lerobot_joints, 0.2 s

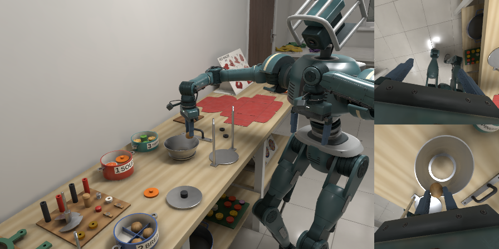R joints 72 64 -70 99 -97 94 46, 458 -351 930, 1 0 -100, -22 -98 -1, 31. L joints 103 49 -79 130 -70 100 -97, 313 161 1062, 0 0 -100, 0 -100 0, 110. Torso joints 380. Base. Camera 1141 719 1526, -49 -78 -40, -83 55 -5
{"right_j1.pos": 71.8, "right_j2.pos": 64.1, "right_j3.pos": -69.9, "right_j4.pos": 99.3, "right_j5.pos": -97.3, "right_j6.pos": 94.4, "right_j7.pos": 46.3, "right_grip.pos": 28, "left_j1.pos": 103.4, "left_j2.pos": 49.3, "left_j3.pos": -79.2, "left_j4.pos": 129.8, "left_j5.pos": -69.6, "left_j6.pos": 100.0, "left_j7.pos": -96.7, "left_grip.pos": 100, "t1.pos": 380.5, "forward.pos": 0.0, "left.pos": 0.0, "turn_left.pos": 0.0}

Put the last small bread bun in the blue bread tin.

{"right_j1.pos": 71.8, "right_j2.pos": 63.9, "right_j3.pos": -69.9, "right_j4.pos": 99.0, "right_j5.pos": -97.4, "right_j6.pos": 94.4, "right_j7.pos": 46.2, "right_grip.pos": 27, "left_j1.pos": 103.3, "left_j2.pos": 49.3, "left_j3.pos": -79.3, "left_j4.pos": 129.6, "left_j5.pos": -69.7, "left_j6.pos": 100.0, "left_j7.pos": -97.0, "left_grip.pos": 100, "t1.pos": 380.5, "forward.pos": 16.3, "left.pos": 8.0, "turn_left.pos": 0.0}
